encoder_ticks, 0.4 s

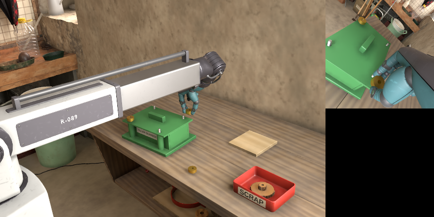R joints 13 88 291 37 -92 -96, 801 -58 131, 1 0 -100, 11 99 0, 20, tips 15 29 122, 23 62 123, 6 65 123, -8 28 65, -17 31 57. Torso joints 659. Base. Camera -258 -791 743, 70 57 -42, 60 -79 -7
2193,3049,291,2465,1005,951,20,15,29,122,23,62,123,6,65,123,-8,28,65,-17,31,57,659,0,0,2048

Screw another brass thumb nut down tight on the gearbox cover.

2157,3059,327,2440,882,805,5,17,51,113,22,50,120,6,53,118,-8,28,63,-16,31,57,659,0,0,2048
